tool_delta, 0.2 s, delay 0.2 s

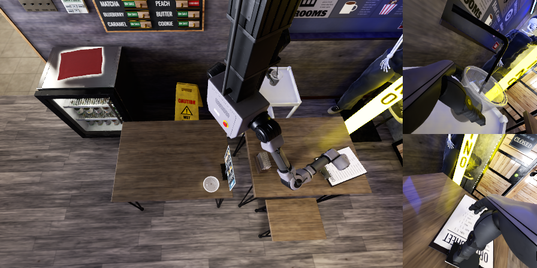R 919 1338 477, -3 98 19, 94 -3 33, 96, tips 15 -12 123, 26 105 124, 5 106 125, -16 106 122, -40 102 103. L 635 1347 1202, 82 37 -43, -46 0 -89, 77, tips 15 7 125, 24 -86 125, 5 -84 125, -14 -81 122, -35 -80 109. Base. Camera 2200, 1 90 45, 100 -2 0

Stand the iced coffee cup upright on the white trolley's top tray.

R500500500500500500500t500500500i500500500r500500500 L444484523500500500485t500491502i500506500m500504499r500503500l500500500 B500500500
